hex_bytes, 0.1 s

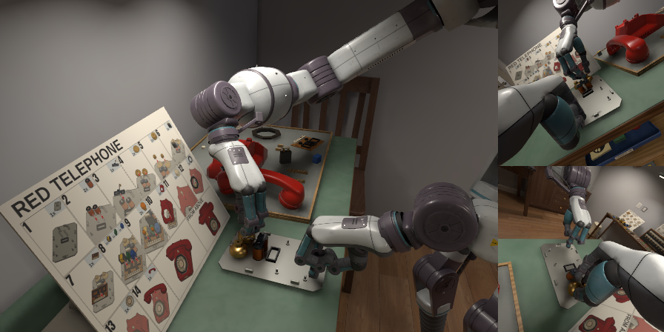R 0 442 629, 1 100 -5, 38 -5 -92, 20, tips 21 38 153, 34 77 155, 9 78 155. L 132 479 519, -25 96 10, 91 27 -31, 0, tips 30 -54 100, 25 -62 154, 8 -54 93. Base. Camera 503, 0 44 90, 100 -1 0

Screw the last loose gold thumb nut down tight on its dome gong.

8008008008098057D9D5F800800800800800800800800800800800800800800800FFF800800800800800800800800800800800800
